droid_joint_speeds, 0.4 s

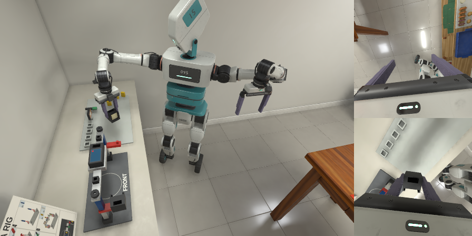R joints 112 64 -105 98 -80 94 -29, 454 -369 219, 0 -1 -100, -88 47 0, 58. L joints 168 79 -135 111 -66 115 -119, 316 415 348, 0 0 -100, 48 -88 0, 128. Torso joints 398. Base. Camera 1191 236 989, -72 -18 -67, -28 96 4

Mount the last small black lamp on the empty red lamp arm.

[-0.07, -0.85, 0.00, -0.74, 0.17, -0.08, 1.09, 0.63, 0.00, 0.00, 0.00, 0.00, 0.00, 0.00, 0.00, 0.00, 0.000, 0.000, 0.000, 0.000]
